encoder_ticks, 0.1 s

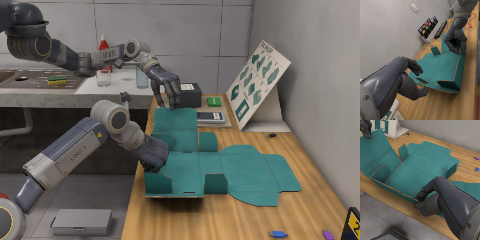R joints 42 44 -73 105 43 -76 51, 471 -39 846, -17 43 -89, 98 10 -14, 0, tips 17 34 124, 21 47 124, 7 47 123, -10 43 56, -22 41 51. L joints 67 65 -77 103 88 -52 -23, 513 162 943, 25 -28 -93, -61 70 -37, 41, tips 15 -19 124, 23 -75 125, 7 -75 125, -10 -40 66, -22 -39 60. Torso joints 508. Base. Camera 550 -839 1335, 0 92 -40, 100 0 1
2523,2552,1222,3248,2537,1186,2633,0,17,34,124,21,47,124,7,47,123,-10,43,56,-22,41,51,2810,2783,1176,3226,3044,1455,1786,41,15,-19,124,23,-75,125,7,-75,125,-10,-40,66,-22,-39,60,508,0,0,2048

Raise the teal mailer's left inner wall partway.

2523,2545,1213,3236,2532,1189,2629,0,19,65,110,19,35,118,4,34,116,-10,43,55,-21,41,52,2777,2839,1200,3147,3101,1406,1724,40,15,-20,124,24,-75,125,7,-75,125,-10,-40,66,-21,-38,59,508,0,0,2048
